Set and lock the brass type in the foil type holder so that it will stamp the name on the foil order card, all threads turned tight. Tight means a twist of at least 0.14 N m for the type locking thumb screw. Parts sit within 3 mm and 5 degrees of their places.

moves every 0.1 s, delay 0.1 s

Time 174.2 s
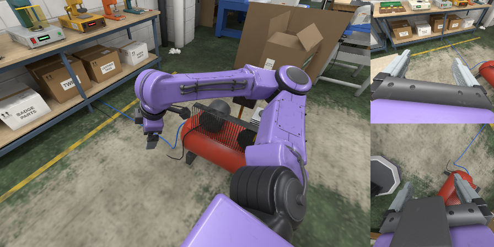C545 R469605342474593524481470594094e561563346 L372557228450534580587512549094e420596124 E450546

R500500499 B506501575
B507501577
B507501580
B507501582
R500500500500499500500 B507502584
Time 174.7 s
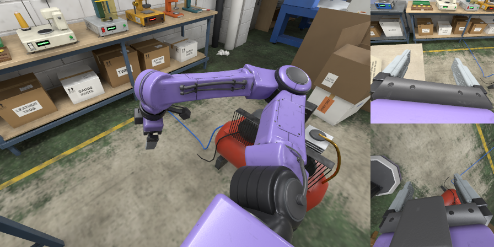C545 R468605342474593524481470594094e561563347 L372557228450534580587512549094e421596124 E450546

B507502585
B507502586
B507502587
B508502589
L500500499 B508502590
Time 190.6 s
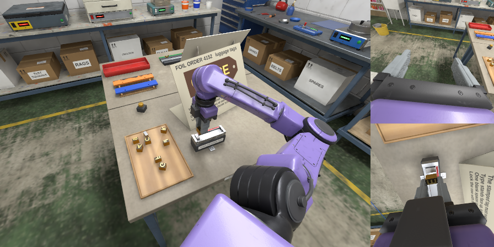C545 R516624362500600500458500591024e588594326 L372557228450534580587512549094e418596127 E450546

hold
R501501500
hold
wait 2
R500502499
R500503499
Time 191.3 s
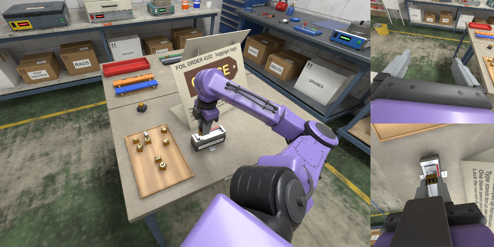C545 R517625362500600500459500591024e589594325 L372557228450534580587512549094e418596126 E450546

R500505499
R500506500
R500507500
R500507500
R500506500
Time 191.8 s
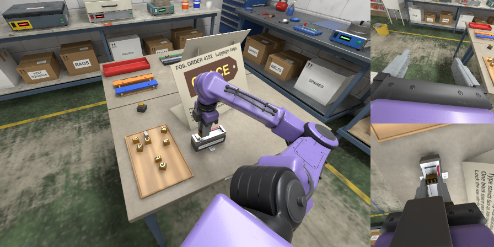C545 R517628362500600500459500591024e589596324 L372557228450534580587512549094e418596126 E450546

R500506500
R500506500
R500507500
R500506500
R499504500
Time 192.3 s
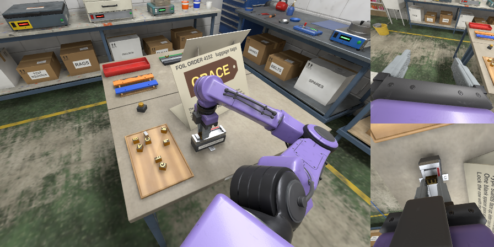C545 R517631362500600500459500591024e589597323 L372557228450534580587512549094e418596126 E450546

R498502499
R497501498
hold
hold
hold
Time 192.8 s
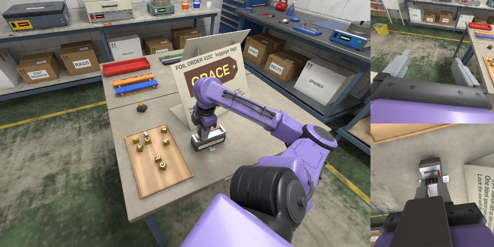C545 R516632362500600500459500591024e589597324 L372557228450534580587512549094e418596126 E450546

hold
R498500499
R497500499e498503501
Re498503501
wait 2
R499500500500500500500
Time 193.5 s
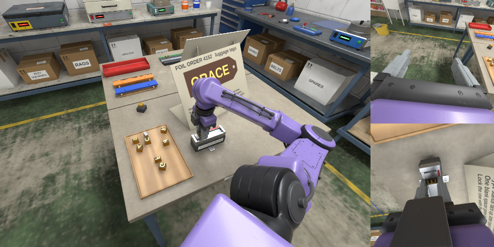C545 R516632362501600501459500591024e588597324 L372557228450534580587512549094e418596126 E450546

hold
hold
hold
R500500500
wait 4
R499500500500500500510
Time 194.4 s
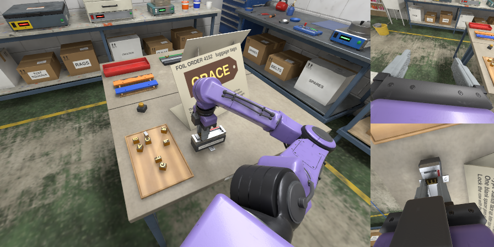C545 R516632362501600501459500591024e588598324 L372557228450534580587512549094e418596126 E450546

R499500500500500500506
hold
hold
R499493500
R497480499499501501500
